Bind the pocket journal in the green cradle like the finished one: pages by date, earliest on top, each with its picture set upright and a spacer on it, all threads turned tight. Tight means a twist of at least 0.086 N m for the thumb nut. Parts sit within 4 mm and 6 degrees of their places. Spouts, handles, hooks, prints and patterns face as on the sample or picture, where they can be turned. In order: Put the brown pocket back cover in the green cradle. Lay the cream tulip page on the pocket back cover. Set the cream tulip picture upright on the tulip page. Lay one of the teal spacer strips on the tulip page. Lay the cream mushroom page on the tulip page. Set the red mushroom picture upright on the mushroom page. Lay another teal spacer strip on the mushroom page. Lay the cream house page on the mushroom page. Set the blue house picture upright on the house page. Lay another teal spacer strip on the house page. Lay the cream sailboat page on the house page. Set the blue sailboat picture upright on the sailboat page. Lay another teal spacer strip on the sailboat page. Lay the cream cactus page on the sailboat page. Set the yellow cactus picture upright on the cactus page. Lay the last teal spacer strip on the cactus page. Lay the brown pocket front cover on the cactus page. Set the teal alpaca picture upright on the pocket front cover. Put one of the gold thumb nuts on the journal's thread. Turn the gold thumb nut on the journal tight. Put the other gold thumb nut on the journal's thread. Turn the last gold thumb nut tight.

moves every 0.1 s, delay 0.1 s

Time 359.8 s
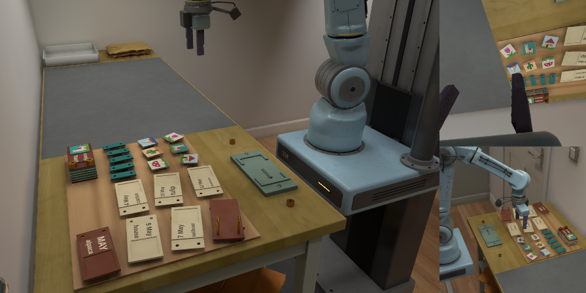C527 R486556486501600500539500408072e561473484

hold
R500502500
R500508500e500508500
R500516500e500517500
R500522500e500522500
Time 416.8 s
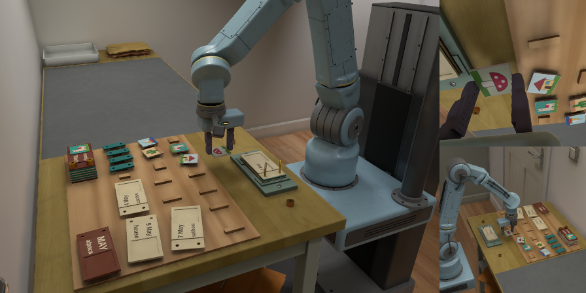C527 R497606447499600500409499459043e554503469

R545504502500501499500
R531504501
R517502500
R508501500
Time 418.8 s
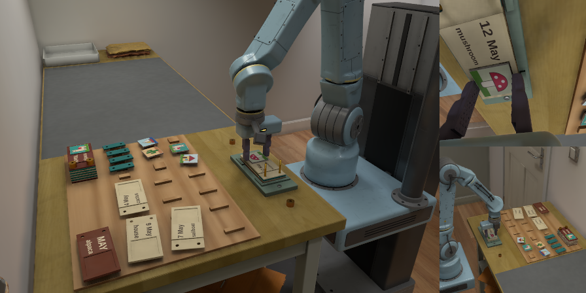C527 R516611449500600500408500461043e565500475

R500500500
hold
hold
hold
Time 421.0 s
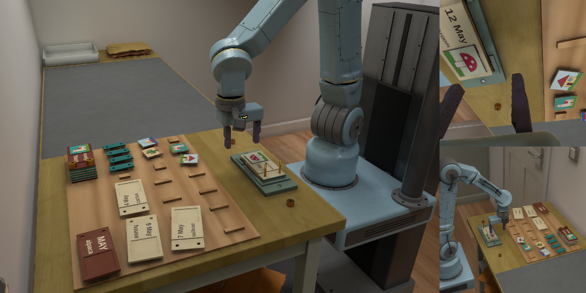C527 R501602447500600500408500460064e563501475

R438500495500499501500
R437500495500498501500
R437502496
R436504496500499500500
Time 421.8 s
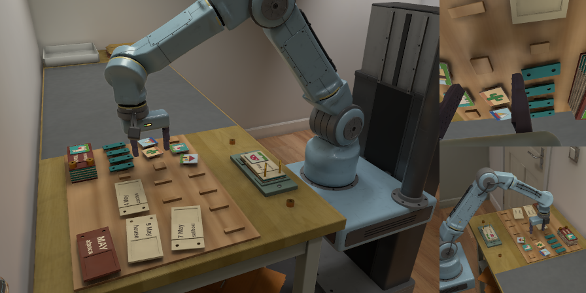C527 R444607443501600500410500457064e518524456

R462509497500499501500
R476505498
R487503499
R494501499
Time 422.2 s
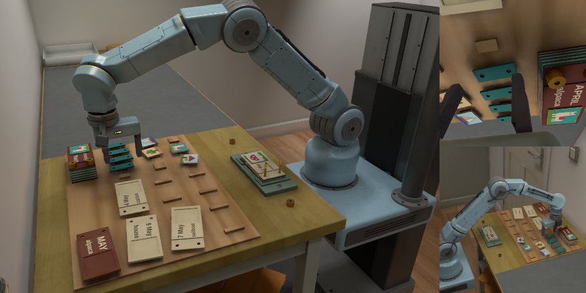C527 R433609442500600500410500456064e510532455

hold
R499500500
hold
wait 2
R501504500500499500500
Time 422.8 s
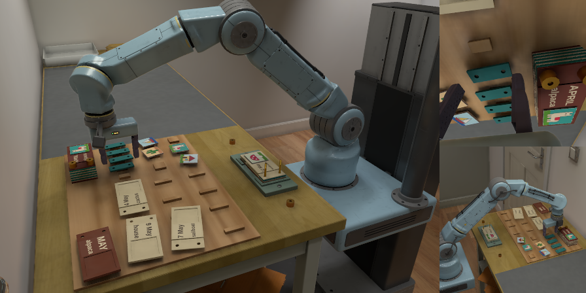C527 R432610442500600500410500456064e508533455

R501508500
R501510499
R500510499
R500507500
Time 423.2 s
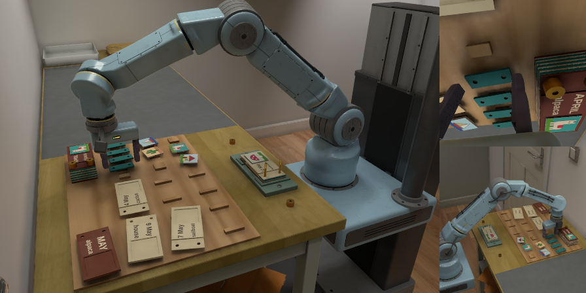C527 R432613441500600500410500455064e508533455

R500505501500500500491
R500502500
hold
R500500500500500500496
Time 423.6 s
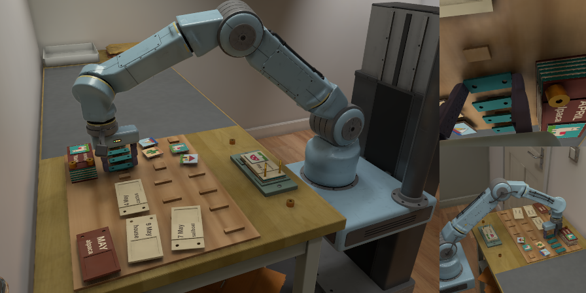C527 R432614441500600500410500456058e508534455

R500499500
R500493500
R503484500
R513471499
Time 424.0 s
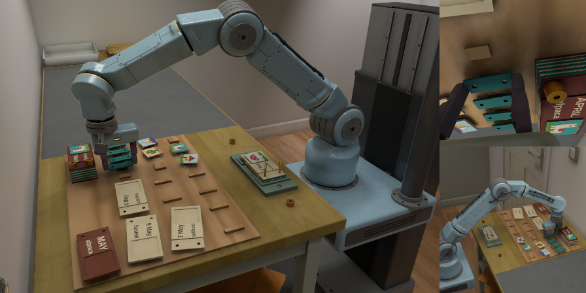C527 R432611442500600500410500455058e509533455

R525463496
R542469494500501500500
R555484493
R563494491500501499500
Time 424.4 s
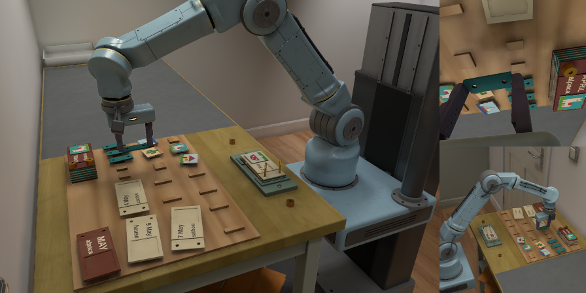C527 R446600440499600500410499456058e519523456

R565499491500501499500
R566501491
R566500491500501499500
R566500491500502499500
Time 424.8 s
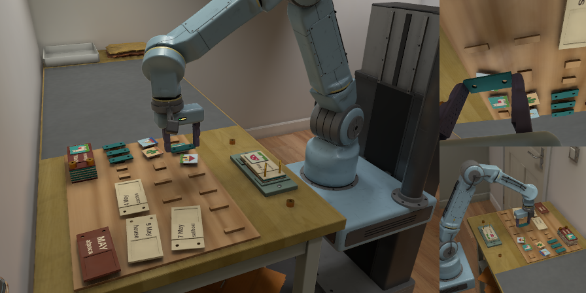C527 R474599436499600500410499457058e540510459

R566501491
R566502490500501500500
R564502491500501500500
R556502492500501499500
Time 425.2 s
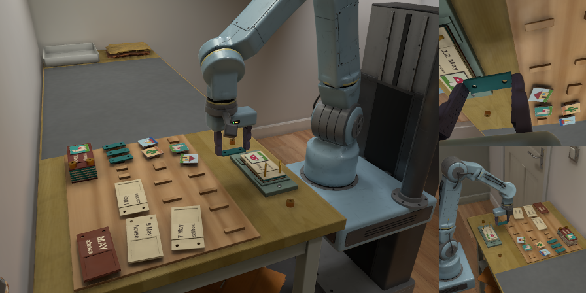C527 R506599432499600500409499459058e563501470

R545502494500501499500
R530501495
R518500497
R508500499
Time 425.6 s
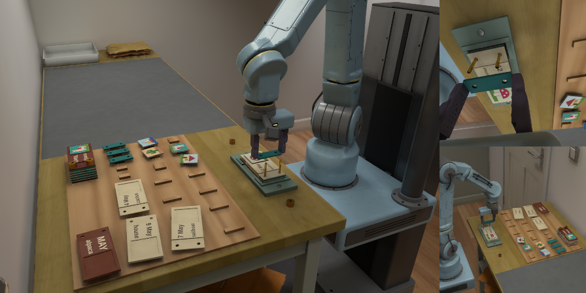C527 R521600431500600500408500460058e569500475

R503500499
hold
hold
R500500500
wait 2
R500501499
R501503498
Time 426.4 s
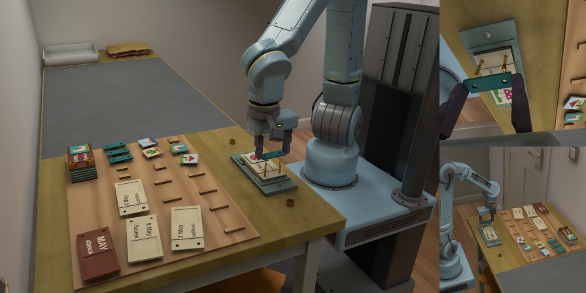C527 R522600430500600500408500460058e570500476

R501504497500501500500
R501504497
R501504498
R501505499
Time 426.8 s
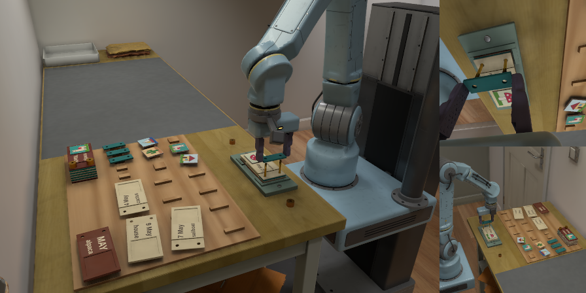C527 R522601429500600500408500461058e569500474

R500504500
R500502500
R500501500
R500502500
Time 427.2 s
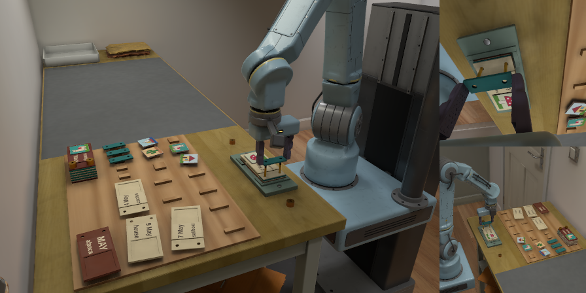C527 R522603429500600500408500461058e568500473

R500503500
R500504500
R500504500
R500505500
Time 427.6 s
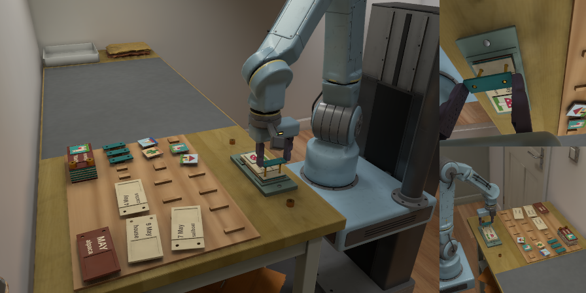C527 R522604429500600500408500461058e568500473

R500504500
R500503500
R500502500
R500502500
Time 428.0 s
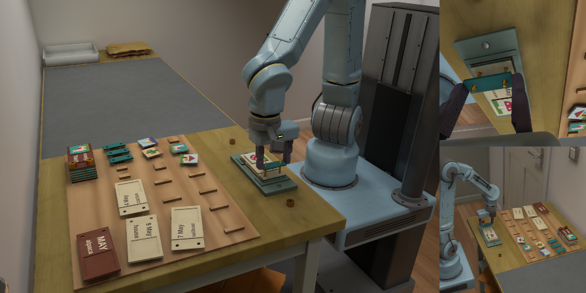C527 R522606429500600500408500461058e567500471

R500503500
R500504500
R500504500
R500504500
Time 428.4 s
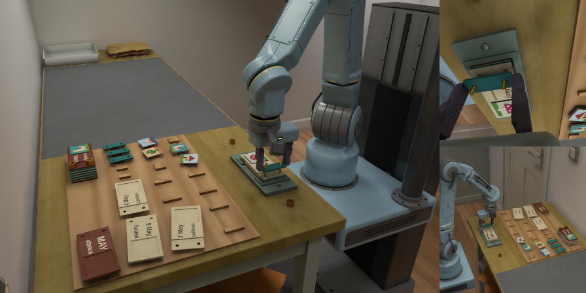C527 R522607429500600500408500461058e566501471

R500505500
R500505500
R500504500
R500504500
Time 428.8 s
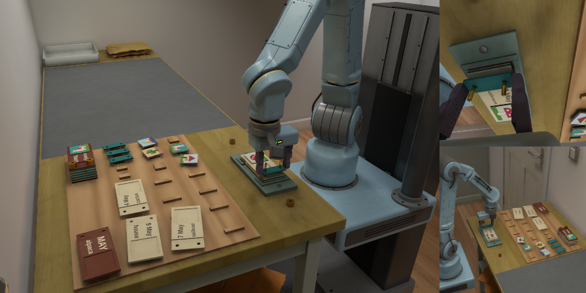C527 R522609429500600500408500461058e565501469

R500505500
R500505500
R500503500
hold
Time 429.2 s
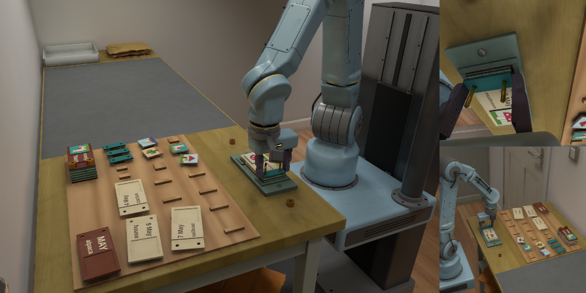C527 R522611429500600500408500461058e565501468

R500501500
hold
hold
R500500500500500500510
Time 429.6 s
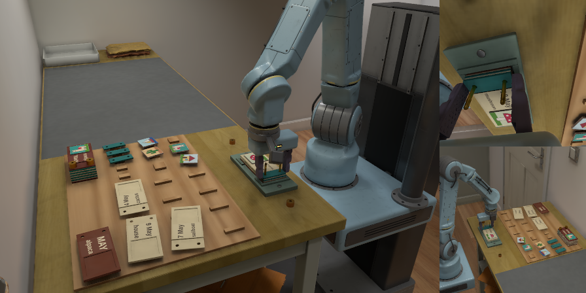C527 R522611429500600500408500461058e564501468

R500500500500500500507
hold
hold
R499497500
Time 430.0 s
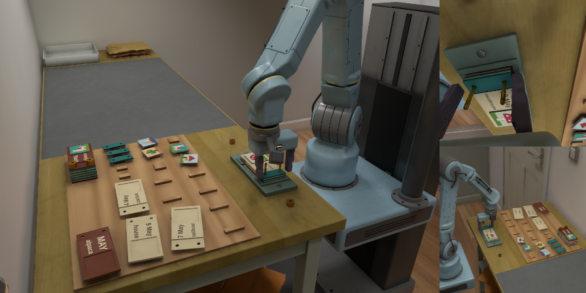C527 R522611429500600500408500461065e564501468

R499490499
R498481499
R499472499500499500500
R496474497500493500500
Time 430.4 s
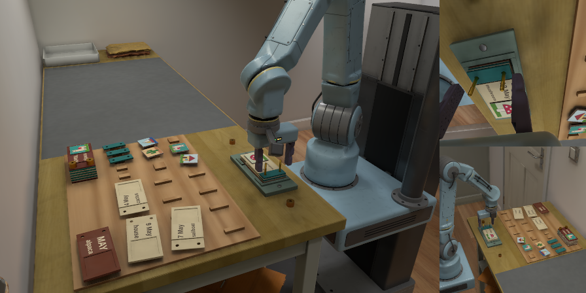C527 R522604429500600500408500461065e567500472

R490485493500484500500
R483495489500473500500
R478499485500464501500
R474500482501458501500
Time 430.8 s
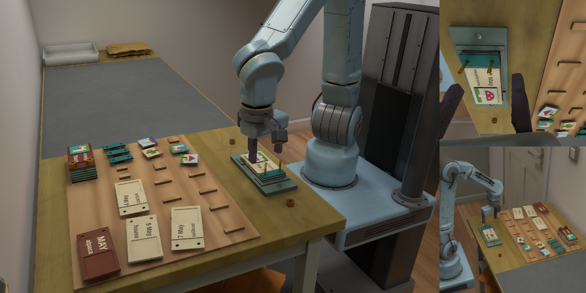C527 R516599425500600500424500435065e566501471

R473501481501455500500
R472500481500454500500
R471500480500453501500
R470500480500452501500
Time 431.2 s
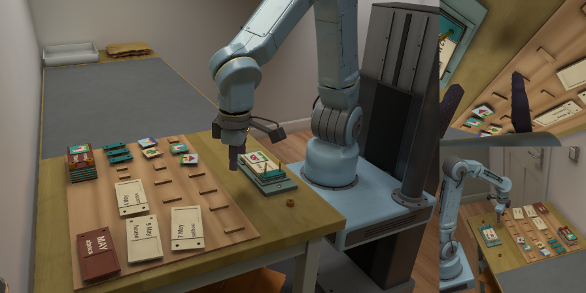C527 R505599417500600500481500402065e558503463

R471501480500452500500
R471502480500452500500
R471504480500452501500
R471507480500452501500
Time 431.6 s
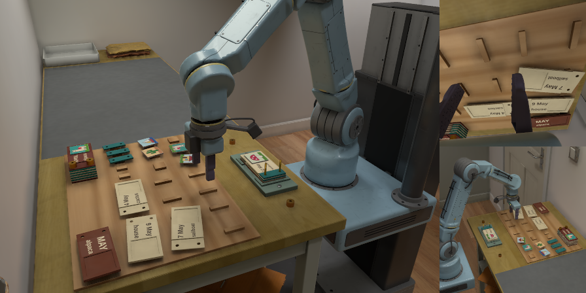C527 R490601407500600500559500419065e544510455

R471511480500453501500
R470514480500452500500
R471514480500452500500
R473513481500455501500
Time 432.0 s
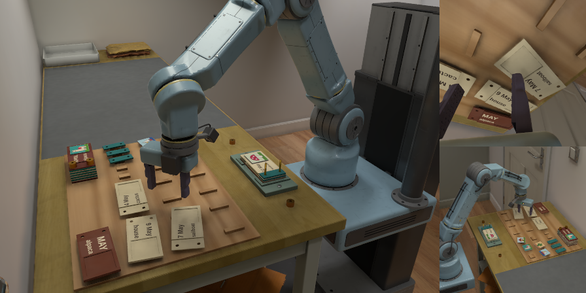C527 R479605399501600500595499468065e533516451

R477511484500462501500
R483507488500471500500
R489504493500482500500
R494502496500490501500
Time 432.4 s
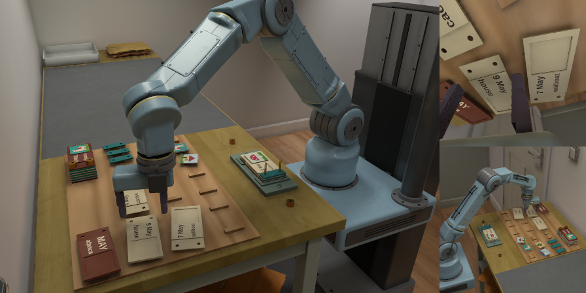C527 R470609393501600500598499519065e522525448

R498501498500495501500
R499500499
hold
R500500500
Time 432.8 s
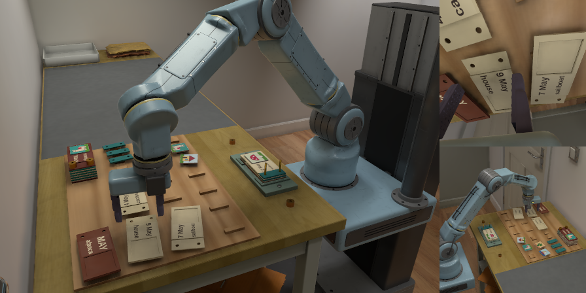C527 R469610392500600500597500526065e520526448

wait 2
R500504500
R500508501
R500511501
R500510500
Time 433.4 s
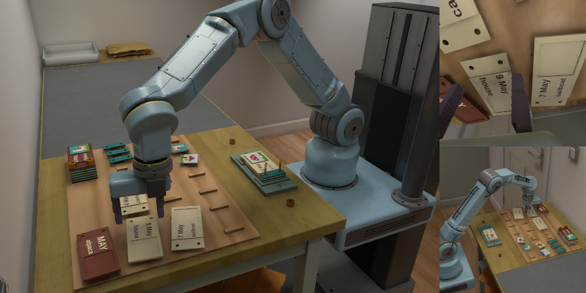C527 R469611392500600500597500526065e520526447

R500507499
R500504500500499500490
hold
hold
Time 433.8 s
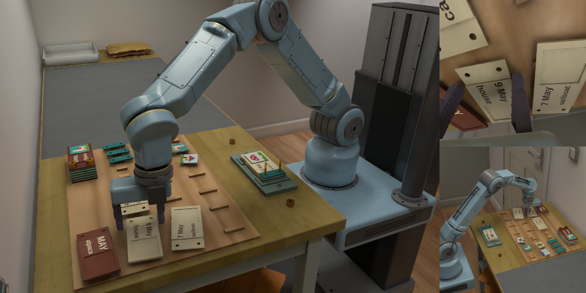C527 R469614392500600500596500526059e519527447

R500500500500500500495
R500499500
R500494500500501500500
R501485501500502500500
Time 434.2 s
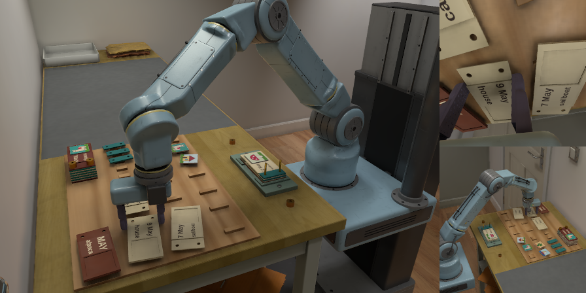C527 R469614392500600500596500527057e519527447

R505472504500509500500
R510464508500517500500
R518469514499529500500
R524482520499539500500
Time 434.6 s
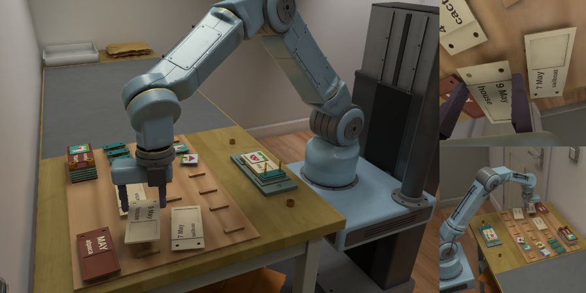C527 R471604394500600500599500513057e524522449

R527492523500545499500
R529498523500548499500
R529501523500549499500
R529500524500549500500
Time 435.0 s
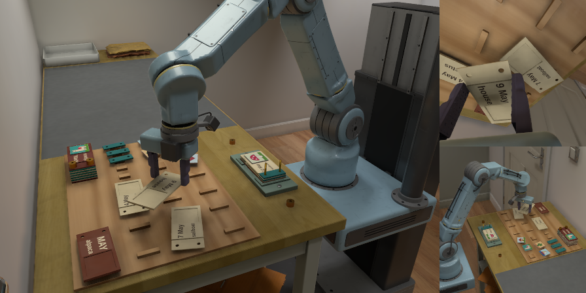C527 R482599403500600500587500450057e537513454

R529500524500549500500
R529500524500549500500
R528501524500548499500
R529501524500549499500
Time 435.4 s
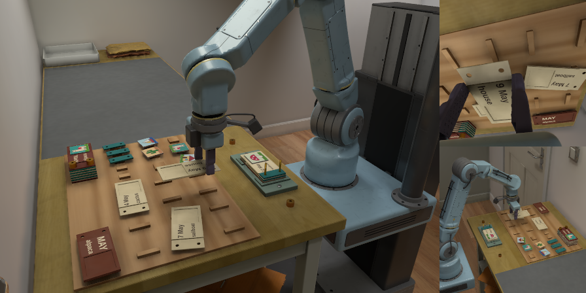C527 R495599414499600500531500405057e549506460

R528501523500548499500
R527501522500547500500
R527502523500546500500
R527502523500546499500
